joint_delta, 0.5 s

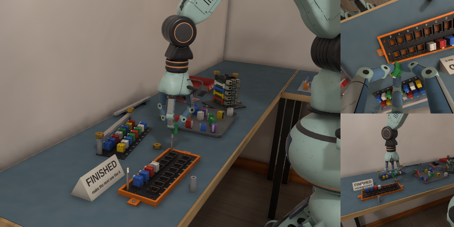R joints -38 25 112 -9 37 1, 345 279 111, 1 0 -100, 73 68 0, 17, tips 0 -15 146, 15 8 146, -15 8 146. Torso joints 275. Base. Camera -42 1104 465, 41 -85 -34, -89 -45 5

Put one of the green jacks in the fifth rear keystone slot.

R436588397500518123485t500507496i490495496m510496495
